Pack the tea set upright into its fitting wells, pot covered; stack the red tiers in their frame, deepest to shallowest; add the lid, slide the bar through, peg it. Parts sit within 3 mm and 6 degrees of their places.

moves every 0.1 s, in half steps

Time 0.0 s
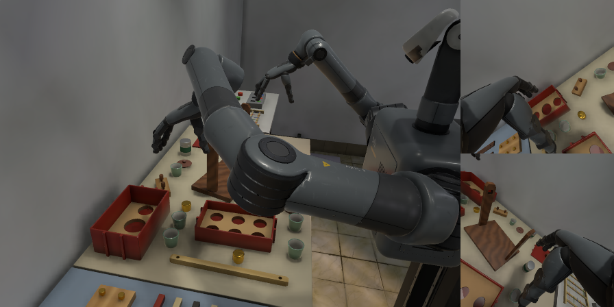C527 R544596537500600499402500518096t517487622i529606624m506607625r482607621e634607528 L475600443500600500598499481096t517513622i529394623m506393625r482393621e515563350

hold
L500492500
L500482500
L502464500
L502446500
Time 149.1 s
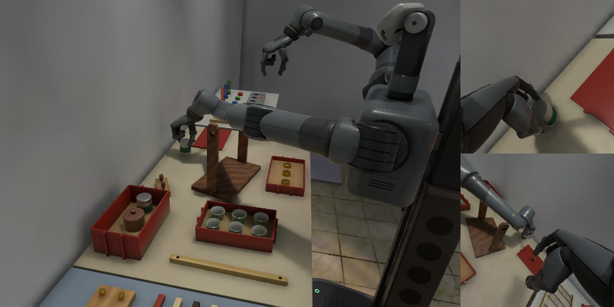C527 R544579566501600500400501493028t517516623i526577625m506544575r487541567e653557574 L462649551500600500590500456023t515481623i526427625m506456570r487460562e525588459

Lt503487498m500500497r500500497
hold
L498498498m500500497r500499498
hold
Lm500500497r500499498
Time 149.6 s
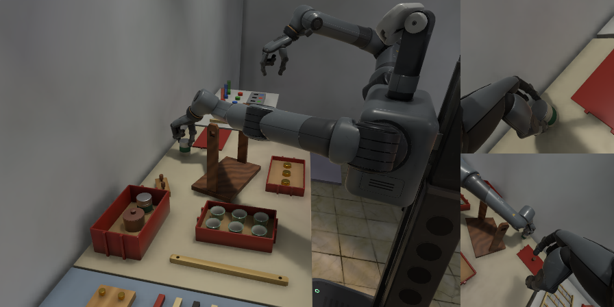C527 R544579566501600500400501493028t517516623i526577625m506544575r487541567e653557574 L461648551500600500590500456023t516481624i526427625m506456566r487459558e525588459

hold
hold
L500482498m500499499r500498499
L500460498
L499434492
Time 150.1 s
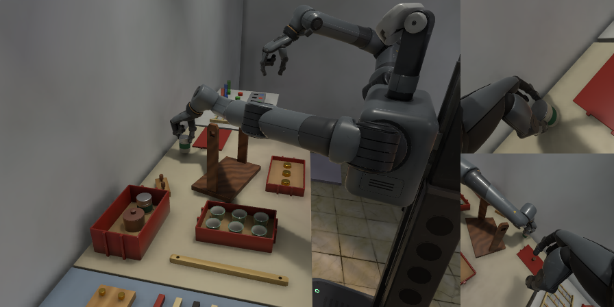C527 R543579566501600500400501493028t517516623i526577625m506544575r487541567e653557574 L461643551500600500590500456023t516481624i526427625m506455563r486457556e524585458

Re500502500 L498416482e477444470
L495406466
L492408451
L488416437
L486424427
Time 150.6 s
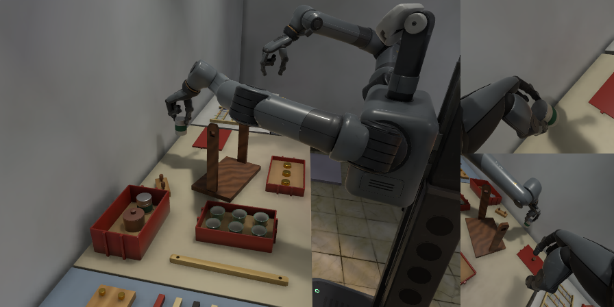C527 R544579566501600500400501493028t517516623i526577625m506544575r487541567e653557574 L459621541500600501590501456023t516480624i526427625m506455563r486457556e516571444

L485432419e479454420
L485434417
L485436415
L485436415
L484436413
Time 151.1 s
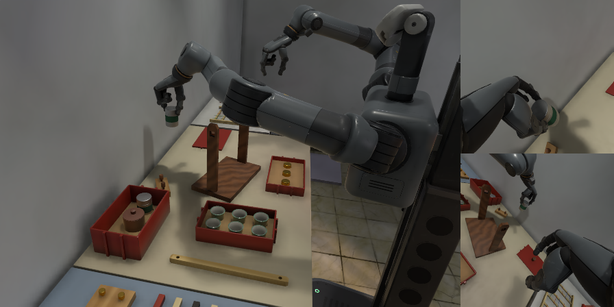C527 R544579566501600500400501493028t517516623i526577625m506544575r487541567e653557574 L455603518500600501590501456023t516481624i526427625m506455563r486457556e512561421

L485436415498502500500e506470431
L485436415e510472433
L485436415500500498500e511478439
L482442413e515482438
L482450409
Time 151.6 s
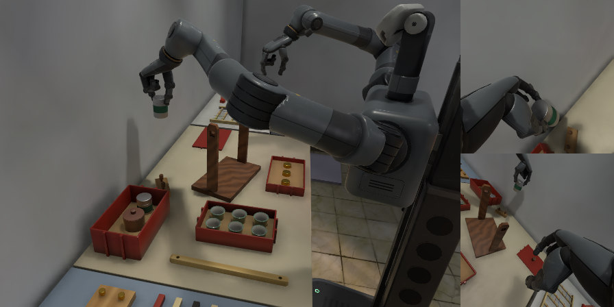C527 R544579566501600500400501493028t517516623i526577625m506544575r487541567e653557574 L450586494500600501589501455023t516481624i526427625m506455563r486457556e514554402

L482458405
L481466401
L481474399
L481484397e525498440
L481490397500502500500
